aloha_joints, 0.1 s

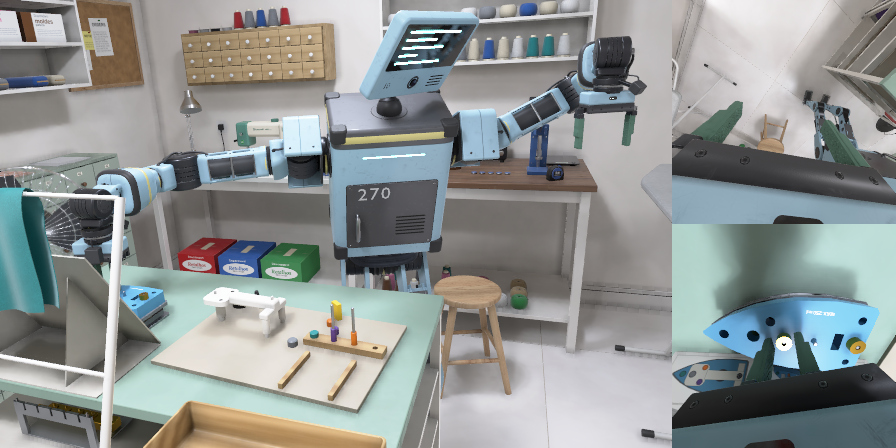R joints 67 87 -46 65 89 -89 164, 363 -731 964, 1 0 -100, 11 99 0, 28. L joints 39 113 9 107 120 -108 20, 315 485 1226, 0 0 -100, 0 -100 0, 110. Torso joints 451. Base. Camera 1521 -241 1460, -95 5 -31, 7 100 -5
[0.687, 1.964, 0.152, 1.863, 2.095, -1.890, 0.348, 1.00, 1.177, 1.525, -0.809, 1.137, 1.546, -1.549, 2.855, 0.26, 0.451, 0.000, 0.000, 0.000]

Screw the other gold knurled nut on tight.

[0.687, 1.964, 0.152, 1.863, 2.095, -1.890, 0.348, 1.00, 1.171, 1.529, -0.808, 1.141, 1.551, -1.547, 2.743, 0.26, 0.451, 0.000, 0.000, 0.000]
